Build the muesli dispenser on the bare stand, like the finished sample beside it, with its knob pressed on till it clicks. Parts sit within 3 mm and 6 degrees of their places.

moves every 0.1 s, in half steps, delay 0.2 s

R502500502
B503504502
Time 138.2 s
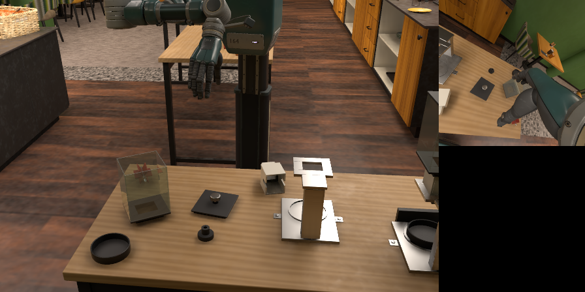C527 R494603552499600500468500405096t515488623i521606624m504606625r487607622l472604602e425559606

B510514508
B519528517
B528540525
B533548529
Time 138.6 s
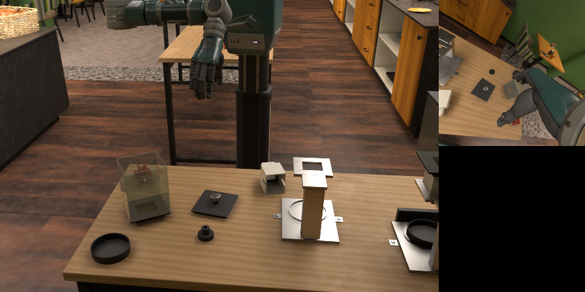C527 R496603550500600500470500405096t515488623i521606624m504606625r487607622l472604602e427559603

B534550530
R499498504 B531546527
B525537522
B516524514
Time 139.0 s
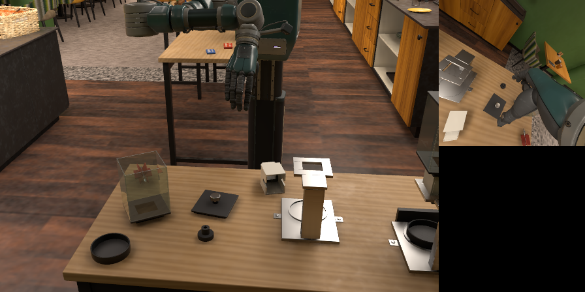C527 R518604530499600500476500403096t515488623i521606624m504606625r487607622l472604602e446559578

B506510506
hold
hold
hold
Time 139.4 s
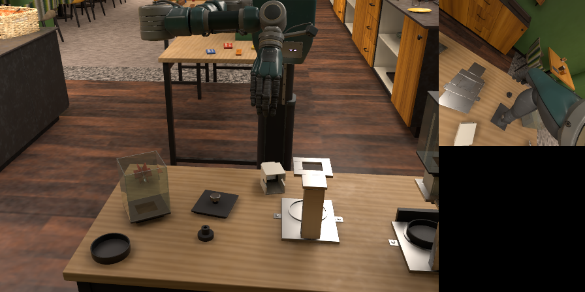C527 R534604520499600500481500402096t515488623i521606624m504606625r487607622l472604602e458559565

hold
hold
hold
hold
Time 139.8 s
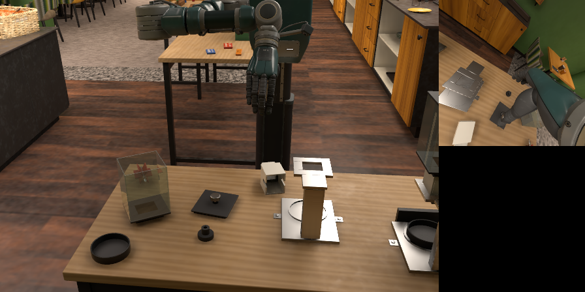C527 R532603521499600500481500402096t515488623i521606624m504606625r487607622l472604602e457559566

hold
hold
Rr500498500
Ri501500500m501500500r500475500l501490505
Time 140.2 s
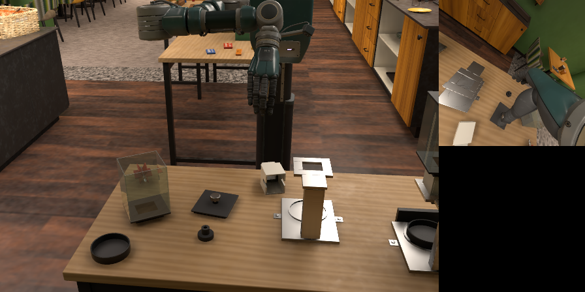C527 R532603521499600500481500402096t515488623i521606624m504606625r487607622l472604602e457559565

R504500502i502500500m502500500r501445484l504460505
Ri502500500r502442458l507438483
Rr502465448l506450456
Rr501490464l503478457
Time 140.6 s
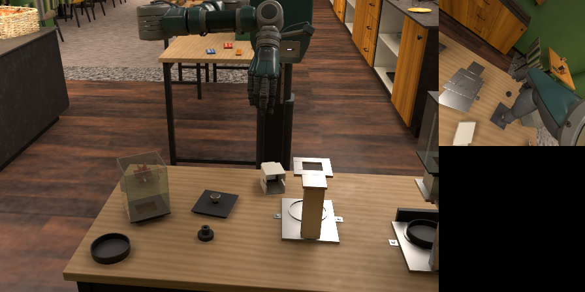C527 R532603521499600500481500402096t515488623i523605624m505606625r488562613l475574609e457559565

Rl500499478
Rr501500496l500501494
R502502502500502500500t500503501i500494501m500497500l500501496
R502508506500508500500t500509501i500492501m500491500
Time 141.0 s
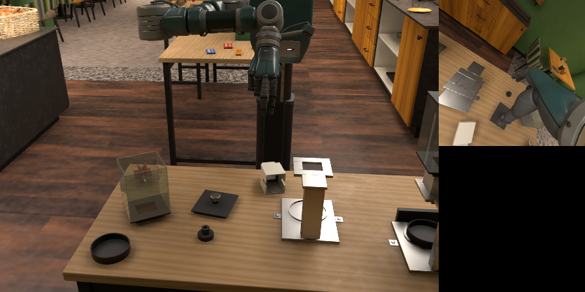C527 R532604521499600500481500402096t515488623i523606624m506606625r490541567l478539563e457559565

R501516512500518500500t500510501i501493501m500490500
R501526516500534498500t500505500i501496500m500495500
R499530518500550498500t500503500i500498500e531498480
R501532520500558498500t500513501i499492500m500493500r500500498l500500498e544470477
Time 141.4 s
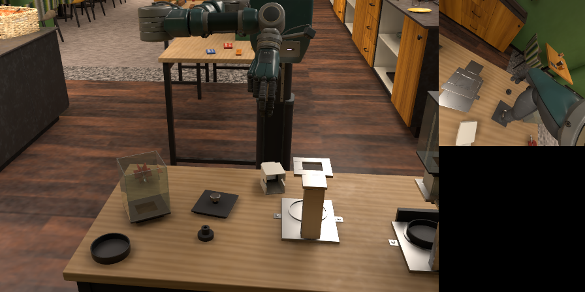C527 R532606522500600500473500404085t515497624i524597626m506597625r491540566l478539560e458560564

R501530520498560500500t500501500i500499500m500498500r499500500l501500500e551446478
R503530520498562500500i500502500e557438480
R501528518498562500500r500500501l500500501e559438484
R503526518500562498500e561440488
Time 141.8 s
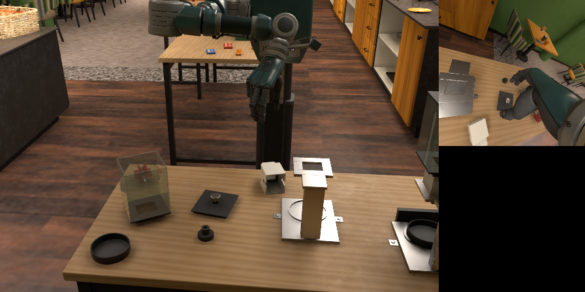C527 R531612525501600499438500422076t515503625i523593626m506593625r490540566l479539559e466555560

R503524516498562498500e557464486
R503522516498564498500e549488484
R503524516498562500500e545490487
R505524516498562500500e541500487
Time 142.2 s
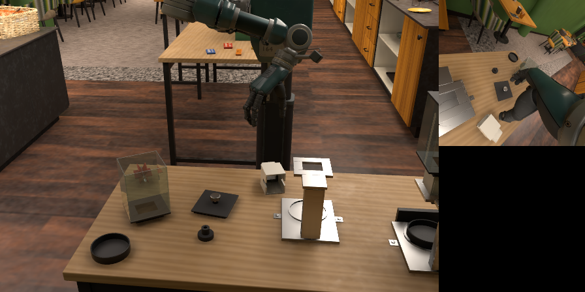C527 R532618528501600497410500455081t515499624i524595626m506595625r490540566l478539560e478544557

R505522516498562500500
R505524516498562500500e519544483
R503522514498562500500
R505522516498562500500
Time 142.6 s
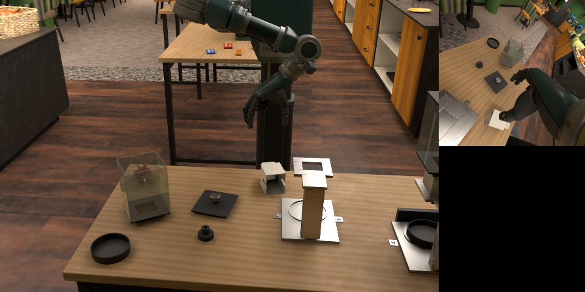C527 R532622531500600495400500498081t515499624i523595626m506595625r490540566l478539560e486545554

R505520516498562500500
R505522516498562500500
R505522514498562502500
R505522514498562502500
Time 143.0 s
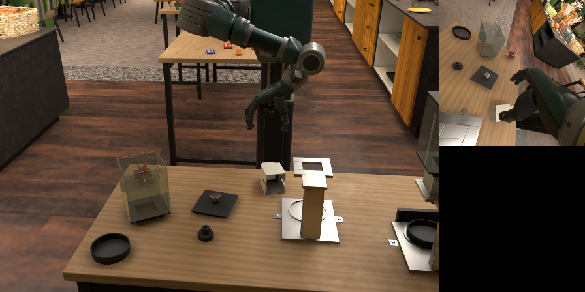C527 R532627534497600494408500540081t515499624i523595626m506595625r490540566l478539560e488552552

R507520514498562502500
R507520514498562500500
R505522512498562502500
R503522512500562502500
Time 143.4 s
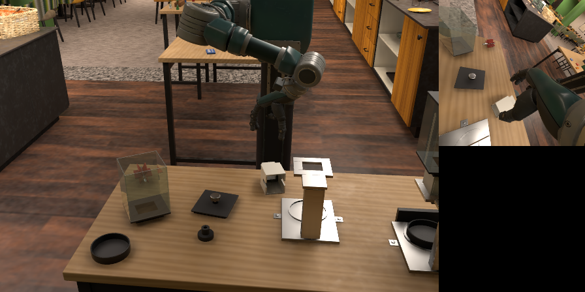C527 R533631536493600494433500575081t515499624i523595626m506595625r490540566l478539560e487558551

R505522514500560502500
R507520514498560502500
R507522512498562502500
R507522512500562502500
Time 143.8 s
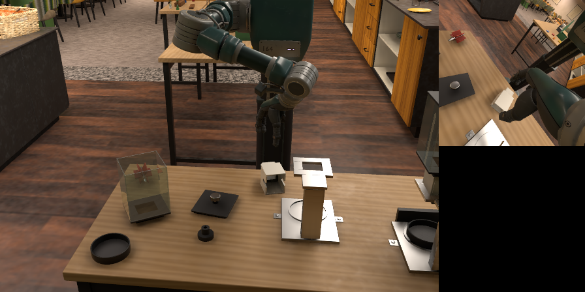C527 R534636538490599497470500595081t515499624i523595626m506595625r490540566l478539560e484563552

R507522512500562502500
R507522512500562502500e469514510
R507524512500562502500e463512515
R509524511502562502500e465512515
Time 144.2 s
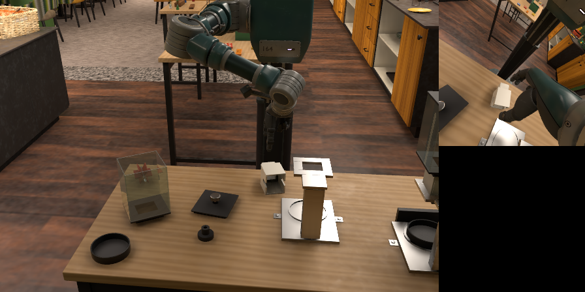C527 R535640541488599501513500599081t515499624i523595626m506595625r490540566l478539560e478567553

R509524511502562502500e463516517
R509524509502562502500
R511526509500562502500
R513528509502560502500
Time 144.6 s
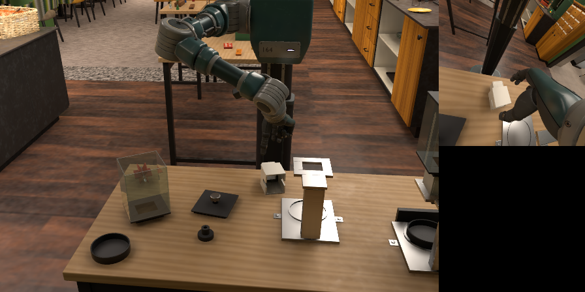C527 R536645543488599508554500584081t515499624i523595626m506595625r490540566l478539560e471569556

R513528507502560502500
R512530505502562502500
R511534507502562502500
R508538505502560500500
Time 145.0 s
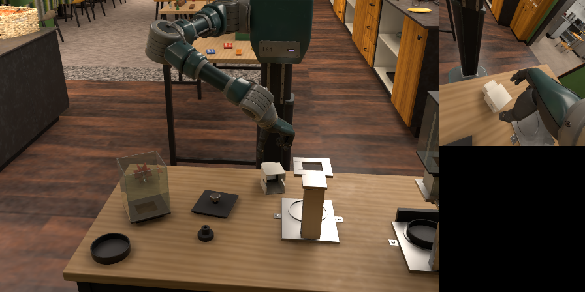C527 R538651544492599514584500554081t515499624i523595626m506595625r490540566l478539560e463572561

R506540506500552500500
R504538504500534500500
R502534504500516500500
R502522502
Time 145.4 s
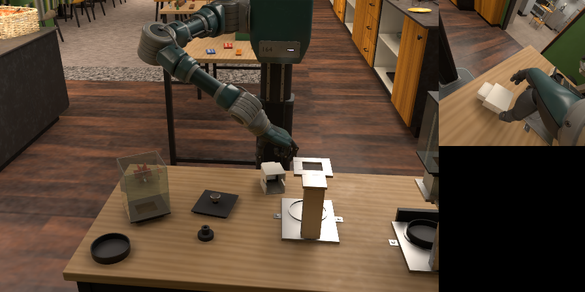C527 R539659545497599517598500518081t515499624i523595626m506595625r490540566l478539560e457574565

hold
hold
hold
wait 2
R504498502
